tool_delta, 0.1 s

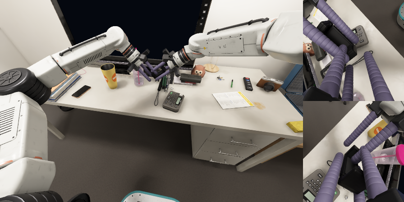R 27 359 552, -73 67 12, -66 -74 11, 42. L 3 371 556, 66 74 -11, -51 33 -79, 43. Camera 599, 0 72 70, 100 0 0

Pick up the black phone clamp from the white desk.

R500500500500500500490 L499500500500500500515
